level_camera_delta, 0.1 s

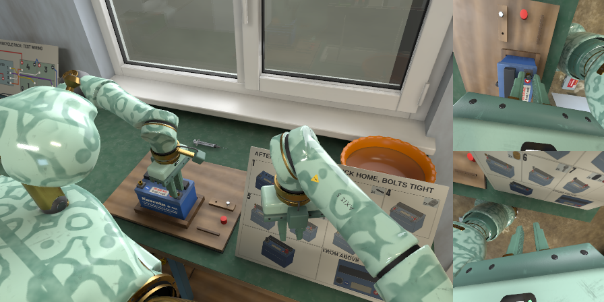R 86 544 368, 1 100 0, 100 -1 4, 21. L -184 629 577, 0 100 0, -48 0 -88, 18. Base. Camera 772, -5 66 75, 100 8 0

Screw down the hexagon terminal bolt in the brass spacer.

R500500500 L500500499500446500500 B500500500
